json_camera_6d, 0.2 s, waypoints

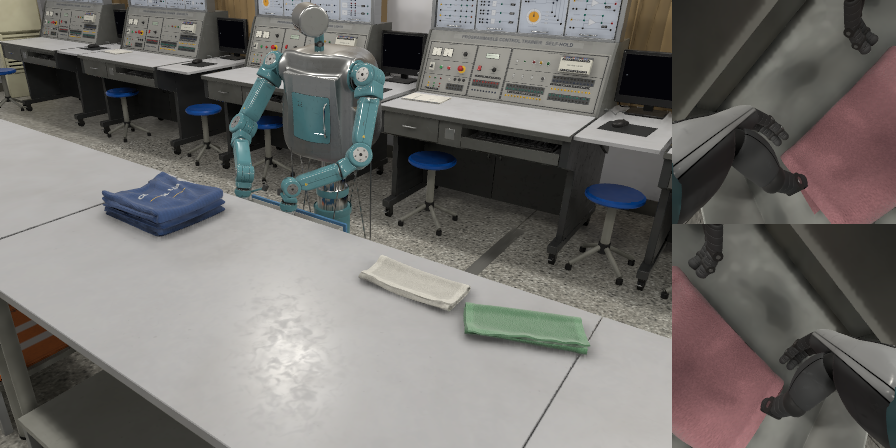R -354 15 2301, 21 69 69, -49 69 -54, 59, tips 15 10 124, 21 84 125, 4 84 125. L -189 67 2187, 27 71 65, 62 -65 45, 59, tips 15 -10 124, 21 -84 125, 4 -84 125. Base. Camera 1598, 0 -91 -42
{"right": {"position": [-0.354, 0.015, 2.301], "rotation": [0.847, 0.224, -0.482, -0.488, 0.686, -0.539], "gripper": 0.059, "thumb": [0.015, 0.010, 0.124], "index": [0.021, 0.084, 0.125], "middle": [0.004, 0.084, 0.125]}, "left": {"position": [-0.189, 0.067, 2.187], "rotation": [-0.740, -0.280, 0.611, 0.617, -0.646, 0.450], "gripper": 0.059, "thumb": [0.015, -0.010, 0.124], "index": [0.021, -0.084, 0.125], "middle": [0.004, -0.084, 0.125]}, "base": [0.000, 0.000, 0.000]}

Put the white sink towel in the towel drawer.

{"right": {"position": [-0.353, -0.002, 2.295], "rotation": [0.847, 0.220, -0.483, -0.493, 0.666, -0.560], "gripper": 0.060, "thumb": [0.015, 0.010, 0.124], "index": [0.021, 0.084, 0.125], "middle": [0.004, 0.085, 0.125]}, "left": {"position": [-0.188, 0.049, 2.181], "rotation": [-0.743, -0.279, 0.608, 0.623, -0.620, 0.477], "gripper": 0.060, "thumb": [0.015, -0.009, 0.124], "index": [0.021, -0.084, 0.125], "middle": [0.004, -0.084, 0.125]}, "base": [0.000, 0.000, 0.000]}
